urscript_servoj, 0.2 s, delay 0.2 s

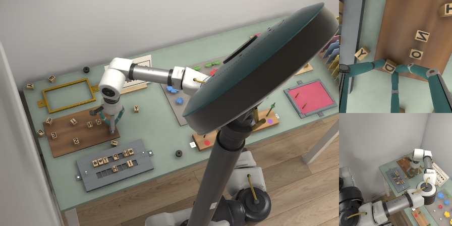R joints 100 9 -105 69 -80 79 -112, 588 84 28, 0 0 -100, 99 -17 0, 16, tips 0 -31 201, 5 3 199, -6 3 200. Torso joints 290. Base. Camera -229 280 1572, 45 -24 -86, -29 -95 11
servoj([1.7516, 0.1542, -1.8346, 1.2029, -1.3950, 1.3741, -1.9538])
rq_move(231)
set_thumb([0.000, -0.031, 0.201])
set_index([0.005, 0.003, 0.199])
set_middle([-0.006, 0.003, 0.200])
set_torso([0.290])
set_base([0.000, 0.000, 0.0000])

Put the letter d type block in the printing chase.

servoj([1.7971, 0.1655, -1.8209, 1.2581, -1.3689, 1.4001, -1.7152])
rq_move(253)
set_thumb([0.000, -0.026, 0.201])
set_index([0.003, -0.001, 0.198])
set_middle([-0.005, -0.001, 0.199])
